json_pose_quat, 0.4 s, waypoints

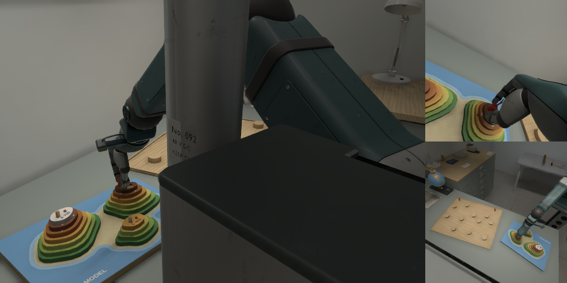R 160 690 96, -4 0 -100, 22 98 -1, 11, tips 15 29 124, 15 64 125, 7 45 64. Base. Camera -224 -1 541, 64 65 -40, 72 -70 3
{"arm": {"position": [0.160, 0.690, 0.096], "rotation": [0.019, -0.110, -0.994, 0.002], "gripper": 0.011, "thumb": [0.015, 0.029, 0.124], "index": [0.015, 0.064, 0.125], "middle": [0.007, 0.045, 0.064]}, "base": [0.000, 0.000, 0.000]}

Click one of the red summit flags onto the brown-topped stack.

{"arm": {"position": [0.160, 0.690, 0.105], "gripper": 0.010, "middle": [0.006, 0.043, 0.073]}}
